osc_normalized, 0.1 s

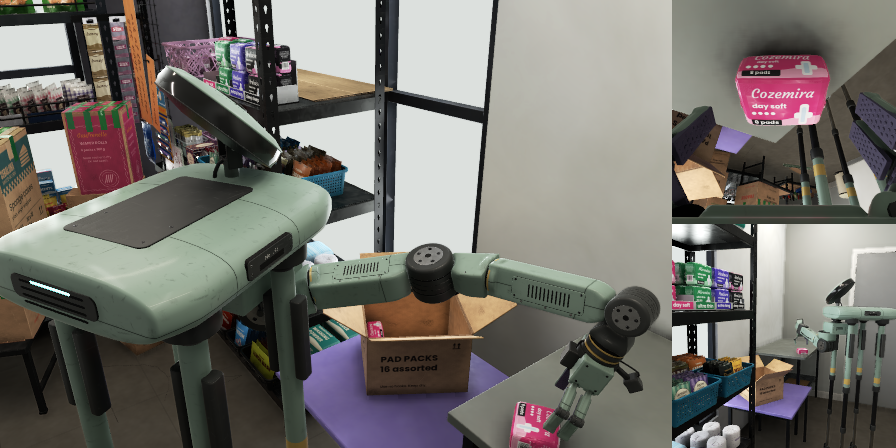R 276 -604 912, -2 34 -94, -100 -7 0, 120. Base. Camera -613 -627 1641, 81 43 -40, 46 -89 -2

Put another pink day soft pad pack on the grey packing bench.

[-0.005, 0.027, -0.075, 0.000, 0.000, 0.000, -1.00, 0.000, 0.000, 0.000]
